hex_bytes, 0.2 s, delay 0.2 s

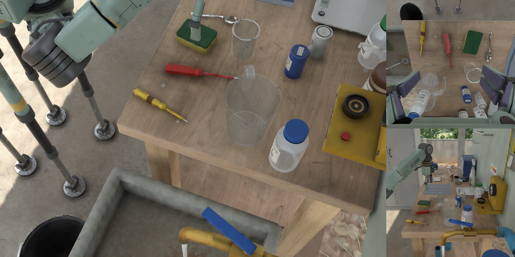R 30 695 645, 0 100 0, 35 0 94, 120. Camera 907, 0 88 47, 100 0 0

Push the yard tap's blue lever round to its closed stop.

7BE72F7CD7FD7A58AB557
